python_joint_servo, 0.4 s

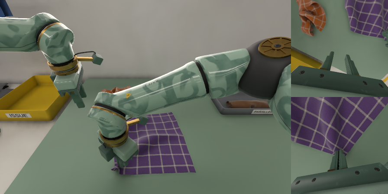R joints 119 -5 -113 93 -96 79 109, 418 74 890, 1 -1 -100, -65 -76 0, 2. L joints 136 37 -121 96 -97 88 -54, 562 215 1020, 17 1 -98, -97 -18 -17, 36. Torso joints 248. Base. Head 0 36. Camera 193 0 1298, 81 0 -59, 0 -100 0
right.servo_j([2.077, -0.079, -1.964, 1.632, -1.674, 1.380, 1.906])
right.gripper.move(0.002)
left.servo_j([2.382, 0.654, -2.113, 1.679, -1.701, 1.529, -0.949])
left.gripper.move(0.036)
torso.move(0.248)
base.move(0.000, 0.000, 0.000)
head.move(0.001, 0.627)

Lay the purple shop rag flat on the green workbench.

right.servo_j([2.058, -0.198, -1.936, 1.570, -1.680, 1.391, 2.043])
right.gripper.move(0.000)
left.servo_j([2.393, 0.683, -2.115, 1.679, -1.707, 1.548, -0.828])
